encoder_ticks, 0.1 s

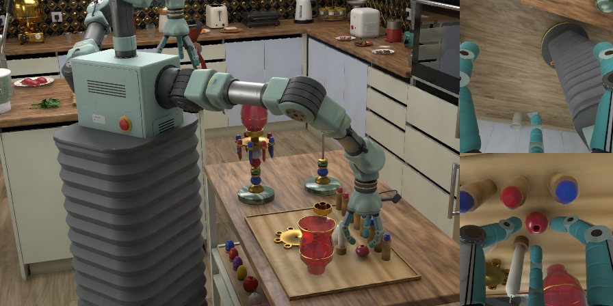R joints 50 102 -97 87 -90 51 -45, 181 -681 63, 0 0 -100, -98 -19 0, 43, tips 0 -30 147, 26 15 147, -26 14 146. L joints 117 33 -86 103 -109 127 -61, 432 135 449, 0 0 -100, 0 -100 0, 142, tips 0 82 147, 71 -41 147, -71 -41 147. Torso joints 494. Base. Camera -1266 -1237 883, 77 53 -34, 55 -83 -4
2617,3206,939,3039,1028,2633,1531,43,0,-30,147,26,15,147,-26,14,146,3376,2421,1066,3223,810,3497,1351,142,0,82,147,71,-41,147,-71,-41,147,494,0,0,2048

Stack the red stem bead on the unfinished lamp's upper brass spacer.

2614,3190,923,3026,1041,2610,1534,44,0,-30,147,26,15,147,-26,15,147,3376,2420,1066,3222,809,3497,1351,142,0,82,147,71,-41,147,-71,-41,147,494,0,0,2048
